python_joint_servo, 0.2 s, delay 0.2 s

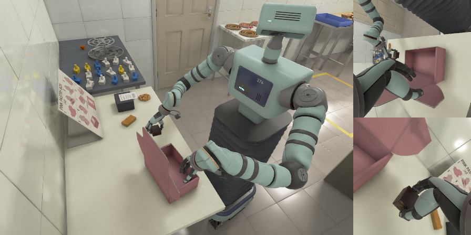R joints 24 38 -27 115 49 -105 85, 472 -231 101, 0 -1 -100, 98 -19 0, 47, tips 12 10 105, 18 69 105, 4 69 105. L joints 59 38 -32 83 113 -104 -55, 556 135 224, 47 0 -88, 46 85 24, 32, tips 13 -17 104, 18 -62 105, 4 -62 105. Torso joints 305. Base. Camera 830 433 871, -44 -60 -67, -83 56 5
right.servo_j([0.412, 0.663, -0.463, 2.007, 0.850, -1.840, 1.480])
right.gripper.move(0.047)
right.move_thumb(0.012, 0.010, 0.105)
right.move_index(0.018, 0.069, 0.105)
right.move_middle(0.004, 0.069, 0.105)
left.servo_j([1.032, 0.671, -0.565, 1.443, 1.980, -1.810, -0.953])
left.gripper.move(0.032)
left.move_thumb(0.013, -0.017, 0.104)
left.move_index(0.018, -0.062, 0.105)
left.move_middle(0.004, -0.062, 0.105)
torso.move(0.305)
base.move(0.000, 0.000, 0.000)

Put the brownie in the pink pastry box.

right.servo_j([0.620, 0.489, -0.581, 1.843, 0.840, -1.886, 1.487])
right.gripper.move(0.031)
right.move_thumb(0.013, 0.014, 0.105)
right.move_index(0.018, 0.065, 0.105)
right.move_middle(0.004, 0.067, 0.105)
left.servo_j([1.033, 0.674, -0.565, 1.447, 1.982, -1.811, -0.950])
torso.move(0.304)
